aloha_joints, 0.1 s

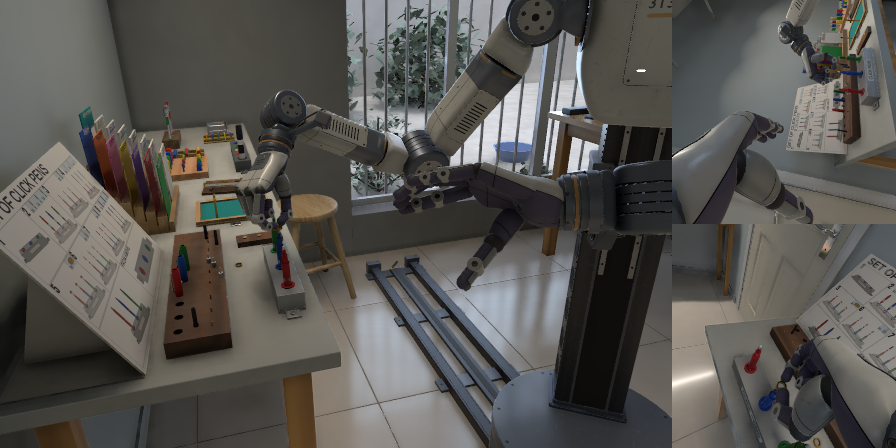R joints -4 33 55 93 57 -87 -24, 385 -607 107, 12 23 -97, 98 -20 7, 2, tips 17 34 106, 19 57 108, 6 44 69, -10 41 62, -21 40 56. L joints 53 -6 -61 63 108 -32 -110, 563 -299 208, 48 -71 -52, 51 71 -49, 96, tips 15 12 123, 21 -106 124, 4 -106 125, -13 -107 122, -28 -104 102. Torso joints 717. Base. Camera 1085 -207 453, -85 -35 -39, -36 93 -4
[0.931, -0.109, -1.070, 1.096, 1.883, -0.566, -1.926, 1.00, 0.015, 0.012, 0.123, 0.021, -0.106, 0.124, 0.004, -0.106, 0.125, -0.013, -0.107, 0.122, -0.028, -0.104, 0.102, -0.070, 0.570, 0.952, 1.621, 0.995, -1.515, -0.421, 0.02, 0.017, 0.034, 0.106, 0.019, 0.057, 0.108, 0.006, 0.044, 0.069, -0.010, 0.041, 0.062, -0.021, 0.040, 0.056, 0.717, 0.000, 0.000, 0.000]

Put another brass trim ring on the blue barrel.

[0.931, -0.109, -1.070, 1.096, 1.883, -0.566, -1.926, 1.00, 0.015, 0.012, 0.123, 0.021, -0.106, 0.124, 0.004, -0.106, 0.125, -0.013, -0.107, 0.122, -0.028, -0.104, 0.102, -0.073, 0.560, 0.947, 1.604, 0.993, -1.498, -0.437, 0.00, 0.017, 0.035, 0.105, 0.019, 0.054, 0.107, 0.006, 0.044, 0.069, -0.010, 0.041, 0.062, -0.021, 0.040, 0.056, 0.717, 0.000, 0.000, 0.000]
